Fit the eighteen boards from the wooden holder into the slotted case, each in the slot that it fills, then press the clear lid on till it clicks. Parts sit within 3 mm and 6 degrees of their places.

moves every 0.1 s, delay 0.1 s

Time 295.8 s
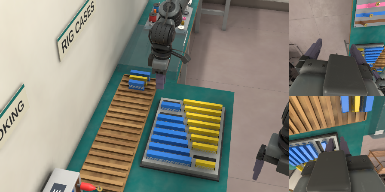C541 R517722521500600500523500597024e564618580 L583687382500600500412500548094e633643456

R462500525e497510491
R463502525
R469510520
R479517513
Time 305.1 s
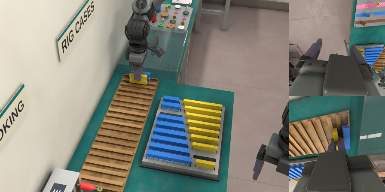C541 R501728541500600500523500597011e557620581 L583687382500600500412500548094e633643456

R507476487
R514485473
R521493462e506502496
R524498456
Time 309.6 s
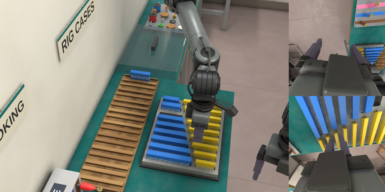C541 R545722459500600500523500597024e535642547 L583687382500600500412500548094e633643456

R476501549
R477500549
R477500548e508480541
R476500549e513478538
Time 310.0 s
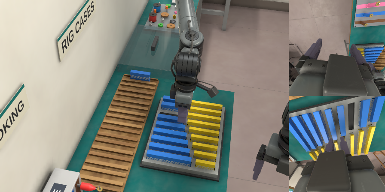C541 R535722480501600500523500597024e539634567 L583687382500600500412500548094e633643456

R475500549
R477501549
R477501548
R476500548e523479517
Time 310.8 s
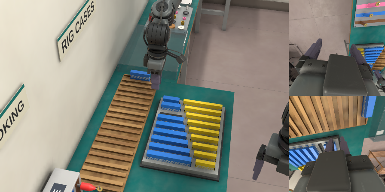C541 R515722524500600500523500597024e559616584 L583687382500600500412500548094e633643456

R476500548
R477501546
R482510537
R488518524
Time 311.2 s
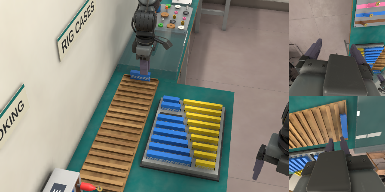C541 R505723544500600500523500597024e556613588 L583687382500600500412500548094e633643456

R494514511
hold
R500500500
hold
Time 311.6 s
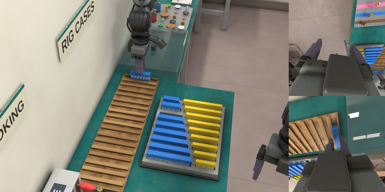C541 R503727549500600500523500597024e554614588 L583687382500600500412500548094e633643456

R500501500
R500509500
R500516499
R500515499
R500511500
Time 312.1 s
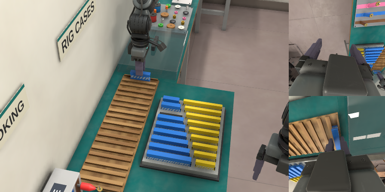C541 R503732549500600500523500597024e553616587 L583687382500600500412500548094e633643456

R500506500
hold
hold
R500500500500500500476
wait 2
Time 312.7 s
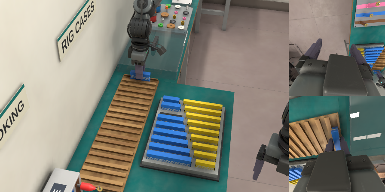C541 R503734549500600500523500597024e552617586 L583687382500600500412500548094e633643456

hold
hold
hold
R500498500
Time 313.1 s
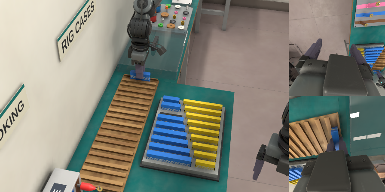C541 R503734549500600500523500597017e552617586 L583687382500600500412500548094e633643456

R500490500
R500481500
R501475498
R504473493e507489507
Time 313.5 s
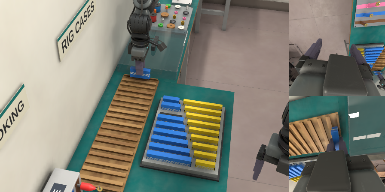C541 R503727548500600500523500597017e555614588 L583687382500600500412500548094e633643456

R510480480
R516489467
R520496457
R522499455
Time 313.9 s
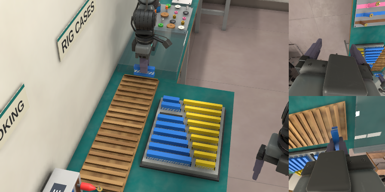C541 R509721535500600500523500597017e559614586 L583687382500600500412500548094e634643456

R521500456
R521500456
R522500455e485512494
R522500455
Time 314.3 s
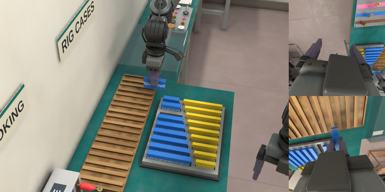C541 R518721516500600500523500597017e556619582 L583687382500600500412500548094e634643456

R521500456
R521501456
R518505462
R514510470
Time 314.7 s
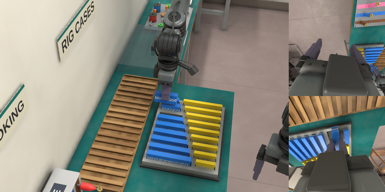C541 R527722497500600500523500597017e546627576 L583687382500600500412500548094e634643456

R509516482
R504518492
R501512498
hold
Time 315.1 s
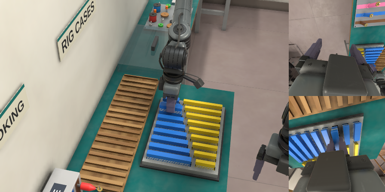C541 R530728492500600500523500597017e544631571 L583687382500600500412500548094e634643456

hold
hold
R501501500
R501504500
R500508500
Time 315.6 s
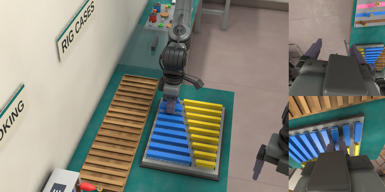C541 R530729492500600500523500597017e544631570 L583687382500600500412500548094e633643456

R500510499
R500510500e495503496
R500508500500500500510e495502497
R500505500500500500507e499501498
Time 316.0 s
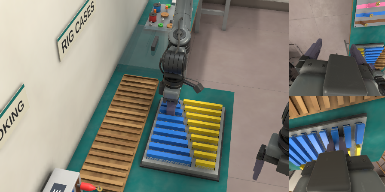C541 R530733492500600500523500597017e543632569 L583687382500600500412500548094e633643456

Re501501499
hold
hold
hold
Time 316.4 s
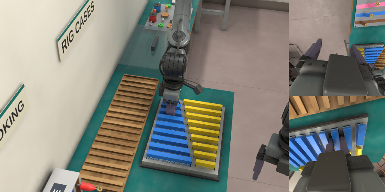C541 R530734492500600500523500597024e543632568 L583687382500600500412500548094e633643456

R500498500
R500488500
R500477501500500500521
R499467501
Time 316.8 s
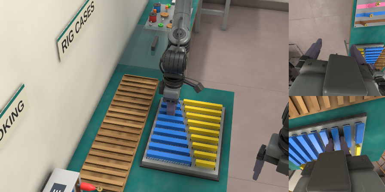C541 R530728492500600500523500597024e543631571 L583687382500600500412500548094e633643456

R500462500
R500465500
R500473500
R500486500
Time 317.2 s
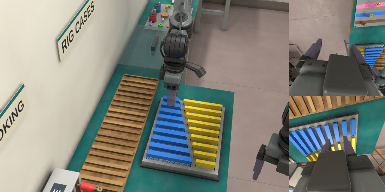C541 R530714492500600500523500597045e542628576 L583687382500600500412500548094e633643456

hold
hold
R500500500
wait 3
B493499497
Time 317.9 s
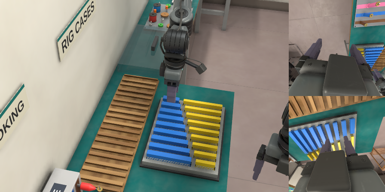C541 R530713492500600500523500597045e542627576 L583687382500600500412500548094e633643456

B481498492
B467498486
B456498481
B447497477
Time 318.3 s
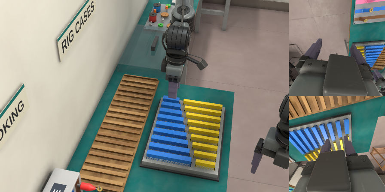C541 R533713503500600500526500596045e550628590 L583687391500600500414500551094e637643466

B441497475
B439497474
B440497474
B444497475
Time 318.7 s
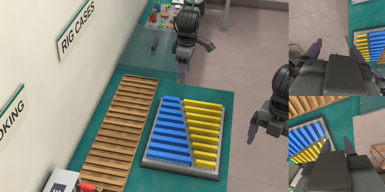C541 R545713531500600500534500594045e569627616 L587687416500600500418500557094e646643486

B451497478
B461498483
B472499488
B485499493
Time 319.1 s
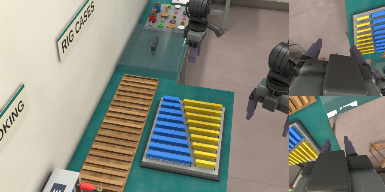C541 R556713552500600500539500592045e583627634 L590687435500600500422500562094e653643500

hold
hold
hold
hold
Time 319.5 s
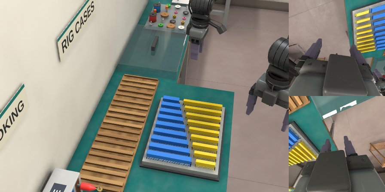C541 R557713553500600500540500592045e584627635 L590687436500600500422500563094e653643500

hold
hold
hold
R494500506500493500500
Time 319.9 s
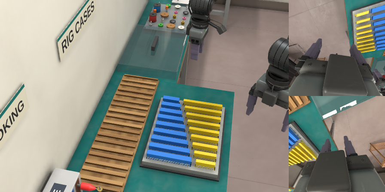C541 R557713554500600500540500592045e584627635 L590687436500600500422500563094e653643500

R488501512500485500500
R487501516500482500500
R487501516500482500500
R486501515500483500500
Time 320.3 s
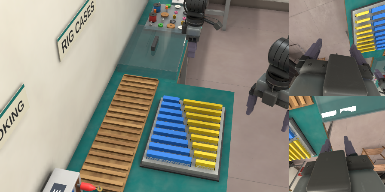C541 R552713560500600500516500599045e590625635 L590687436500600500422500563094e653643501

R486502514500483500500
R486501515500483500500
R486501515500483500500
R486501515500483500500
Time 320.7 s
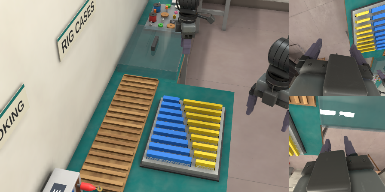C541 R546713566500600500490500600045e594625634 L590687436500600500422500563094e653643501

R487501515500482500500
R487501515500483500500e495501502
R486501515500483500500e492502502
R485501514500483500500e492502502
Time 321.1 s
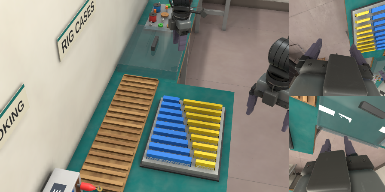C541 R540714573500600500464501593045e593625634 L590687436500600500422500563094e653643501

R486501514501483500500e491502503
R487501514500483500500e489501505
R486501515500482500500e486500507
R486501516500482500500
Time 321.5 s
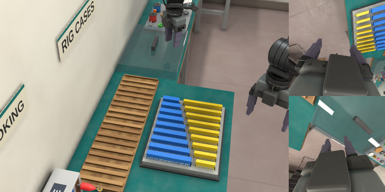C541 R534714580500600500440500580045e588626636 L590687436500600500422500563094e653643501

R486501515500483500500
R487501515500483500500
R487501515500483500500
R486501515500483500500
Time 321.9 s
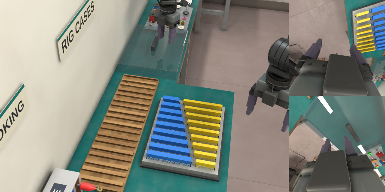C541 R528715586500600500421500562045e580624641 L590687436500600500422500563094e653643501

R486501515500483500500
R486501515501483500500
R487501514500482500500
R486501514500482500500
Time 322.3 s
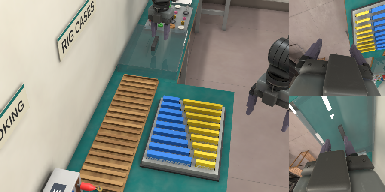C541 R522715593500600500408500538045e571620646 L590687436500600500422500563094e653643501

R487502514500484500500
R492508508500491500500
R498514503500497500500
R501511500
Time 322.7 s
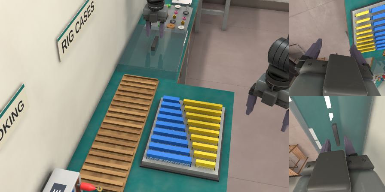C541 R518719597500600500403500524045e566618649 L590687436500600500422500563094e653643501

hold
hold
hold
R500512499
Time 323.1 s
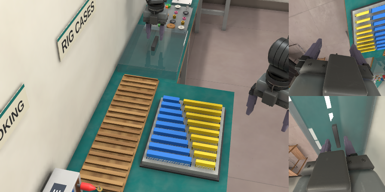C541 R518720597500600500403500524045e566618648 L590687436500600500422500563094e653643501

R500524500
R501522499500499501500
R500514500
R500507501500500500500
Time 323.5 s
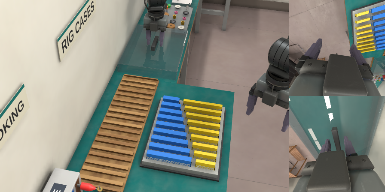C541 R519728597500600500403500523045e565620646 L590687436500600500422500563094e653643501

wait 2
R500500499500500500460
R500500500500500500460
R500500500500500500460
hold
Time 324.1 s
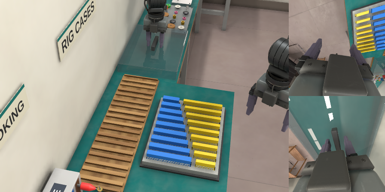C541 R519729597500600500403500523045e565620646 L590687436500600500422500563094e653643501

hold
R499500500500500500468
hold
hold
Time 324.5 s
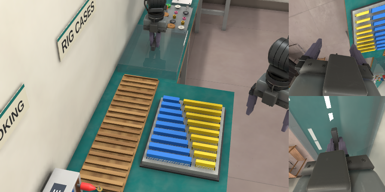C541 R518729597500600500403500523016e565620646 L590687436500600500422500563094e653643501

R500499500
R500493500
R500485499
R500476498
R501470495
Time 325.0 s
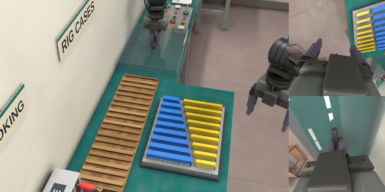C541 R519725596500600500403500523016e565619648 L590687436500600500422500563094e653643501

R502470485
R504476474
R507487461
R509495453
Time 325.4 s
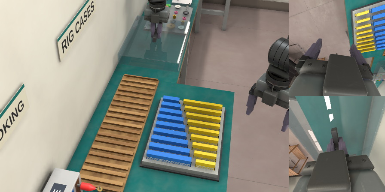C541 R520714588500600501403500523016e565622644 L590687436500600500422500563094e653643501

R510499449
R510499449e500525465
R510499450e502524462
R510499450e501522461
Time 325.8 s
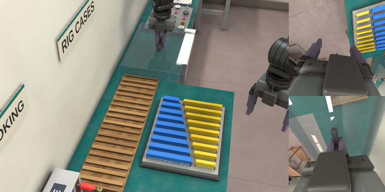C541 R524713566500600501403500523016e564633629 L590687436500600500422500563094e653643501

R509499450e500520460
R509499450e501517460
R510499449499500500500e500514461
R510499450
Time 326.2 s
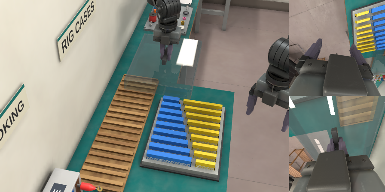C541 R528713544500600500403500523016e564641611 L590687436500600500422500563094e653643501

R509498450
R509498450
R510499450
R510499450
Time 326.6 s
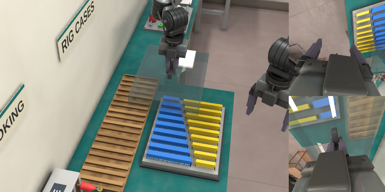C541 R532713522500600500403500523016e560644595 L590687436500600500422500563094e653643501

R509498451
R510498449
R510498449
R510498450
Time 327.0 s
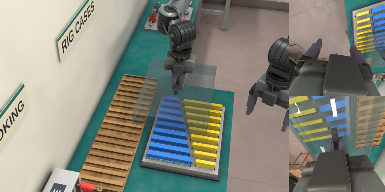C541 R536714500500600500403500524016e554643578 L590687436500600500422500563094e653643501

R510498450
R509499452
R508505458
R506512467
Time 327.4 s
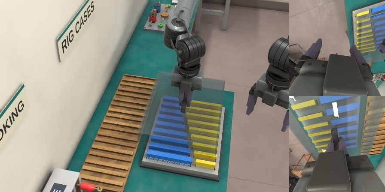C541 R541714478500600500403500523016e549638559 L590687436500600500422500563094e653643501

R503516482
R501515494
R500510500
hold
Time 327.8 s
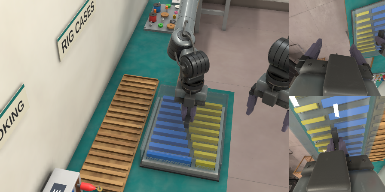C541 R542721472500600500403500523016e547635553 L590687436500600500422500563094e653643501

hold
hold
R500501501
R500503501
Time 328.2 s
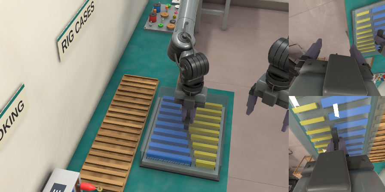C541 R542721471500600500403500523016e547635553 L590687436500600500422500563094e653643501

R500506501
R500508500
R500509499
R500508499
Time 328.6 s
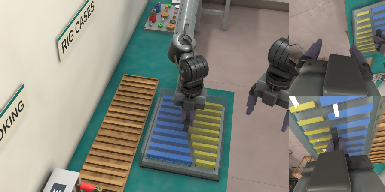C541 R542725472500600500403500523016e546634552 L590687436500600500422500563094e653643501

R500504500
hold
hold
R500503500
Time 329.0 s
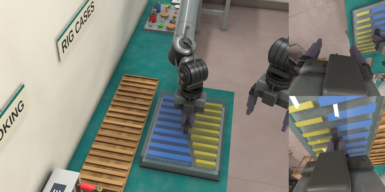C541 R542727472500600500403500523016e546634551 L590687436500600500422500563094e653643501

R500507500
R500510501
R500512501
R500513501
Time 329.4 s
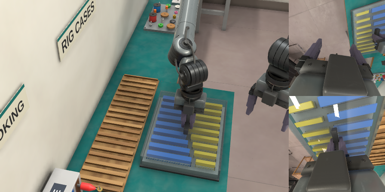C541 R542727471500600500403500523016e546633550 L590687436500600500422500563094e653643501

R500513501
R500510501
R500507501
R500503501
R500499501
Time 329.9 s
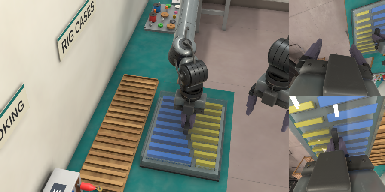C541 R542727471500600500403500523016e546634550 L590687436500600500422500563094e653644501

R500497501
R500495501
hold
hold
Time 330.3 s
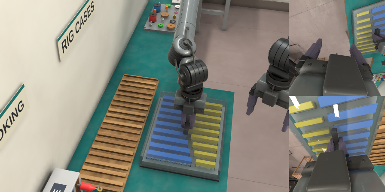C541 R542727472500600500403500523016e546634551 L590687436500600500422500563094e653644500

hold
R499497499
R499500499500500500529
hold
hold
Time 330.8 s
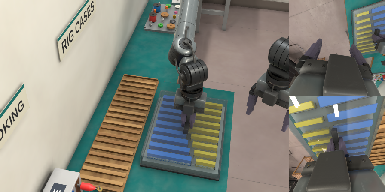C541 R542727472500600500403500523016e546634551 L590687436500600500422500563094e653643501

hold
hold
hold
R501499500
